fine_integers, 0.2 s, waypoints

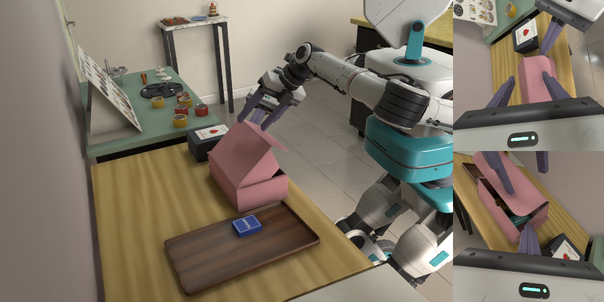R 539 -133 98, 65 56 -52, 75 -58 32, 0. L 534 -50 187, 54 -33 -77, -84 -15 -52, 77. Base. Camera 777 951 673, -13 -86 -49, -98 20 -8
53862,-13254,9789,-22287,-13538,-14510,0,53374,-5043,18701,-20521,19515,-9964,7652,0,0,0

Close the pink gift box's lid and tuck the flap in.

53860,-13262,9287,-22391,-13552,-14337,0,54781,-4769,17448,-20446,19405,-9999,7635,8,5,0
